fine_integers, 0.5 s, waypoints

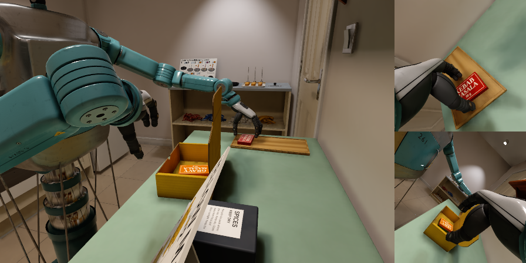R 442 -210 1007, -4 47 -88, -7 88 47, 69, tips 15 5 124, 21 89 125, 4 89 125. L 651 333 833, 0 0 -100, -98 18 0, 74, tips 15 -2 124, 21 -91 126, 4 -91 126. Base. Camera 639 -614 1162, -20 93 -32, 98 20 -3
44231,-20991,100745,1227,-30288,-7534,6936,1468,468,12417,2116,8878,12515,422,8929,12511,65102,33270,83312,-20050,24168,-64,7381,1522,-246,12447,2114,-9114,12564,432,-9140,12559,0,0,0

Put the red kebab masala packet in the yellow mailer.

44204,-20909,100796,1111,-30257,-7465,6951,1479,487,12419,2114,8792,12531,426,8923,12516,65195,33217,81183,-19882,24265,-152,7421,1526,-220,12446,2109,-9134,12562,434,-9160,12561,4,24,0
